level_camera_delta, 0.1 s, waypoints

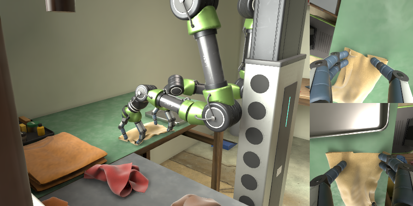R 31 514 1259, -4 100 4, 74 6 -67, 76, tips 0 -44 146, 12 48 147, -12 50 147. L -110 515 1110, -4 100 5, -91 -6 41, 51, tips 0 30 144, 12 -38 146, -12 -38 146. Base. Camera 534, 0 30 95, 100 1 0

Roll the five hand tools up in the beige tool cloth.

R504503497501499501516t500490500i500508500m500504500 L504502498500500501495t500499500i500504500m500502500 B501500500
